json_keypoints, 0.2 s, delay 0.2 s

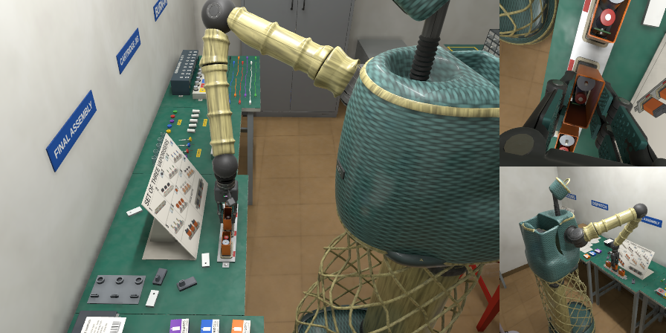R 499 -246 89, -1 0 -100, 99 -12 -1, 29. Base. Camera 535 809 1104, -9 -79 -60, -99 11 0
{"arm": {"points": [499.9, -245.5, 208.6, 474.8, -242.9, 88.7, 523.7, -248.9, 88.5]}, "base": [0.0, 0.0, 0.000]}

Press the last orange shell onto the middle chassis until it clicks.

{"arm": {"points": [499.5, -245.8, 195.8, 480.3, -243.8, 75.9, 517.6, -248.4, 75.8]}, "base": [0.1, 0.0, 0.000]}
